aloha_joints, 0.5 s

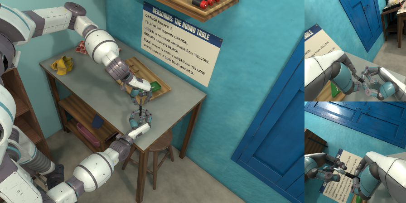R joints 16 10 -42 84 0 20 109, 570 193 107, 13 96 25, 99 -14 2, 0, tips 24 43 134, 27 68 136, 8 56 79. L joints 68 58 -82 127 30 -76 81, 567 193 174, 0 -1 -100, -99 -12 0, 18, tips 21 -31 153, 23 -85 155, 9 -54 93. Torso joints 558. Base. Camera 368 -681 1110, 20 67 -72, 98 -20 8
[1.192, 1.014, -1.429, 2.209, 0.520, -1.335, 1.422, 0.15, 0.021, -0.031, 0.153, 0.023, -0.085, 0.155, 0.009, -0.054, 0.093, 0.272, 0.175, -0.733, 1.473, 0.009, 0.350, 1.903, 0.00, 0.024, 0.043, 0.134, 0.027, 0.068, 0.136, 0.008, 0.056, 0.079, 0.558, 0.000, 0.000, 0.000]

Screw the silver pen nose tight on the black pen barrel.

[1.152, 0.875, -1.378, 2.180, 0.502, -1.746, 1.821, 0.16, 0.021, -0.031, 0.153, 0.023, -0.085, 0.154, 0.009, -0.054, 0.093, 0.270, 0.175, -0.734, 1.472, 0.008, 0.350, 1.902, 0.00, 0.025, 0.054, 0.129, 0.029, 0.057, 0.129, 0.008, 0.056, 0.079, 0.558, 0.000, 0.000, 0.000]
